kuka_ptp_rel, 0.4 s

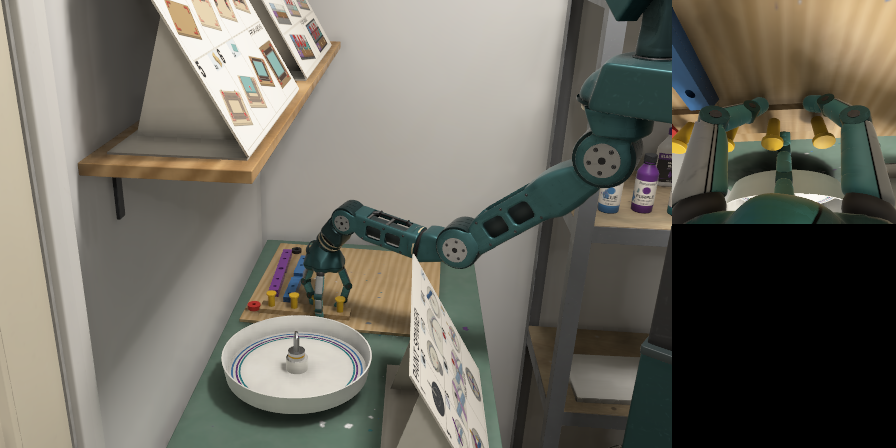R joints -11 42 56 -4 -61 -165, 647 117 30, -5 10 -99, -100 3 6, 50, tips 0 -30 153, 30 17 153, -31 18 159. Torso joints 701. Base. Camera -344 1258 869, 59 -71 -39, -76 -65 1

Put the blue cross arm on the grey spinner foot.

PTP_REL {A1 -0.45, A2 -2.63, A3 5.23, A4 -0.11, A5 -2.69, A6 -0.30}
GRIP(35.6)
SET_thumb({thumb_x 0.0, thumb_y 2.4, thumb_z -0.6})
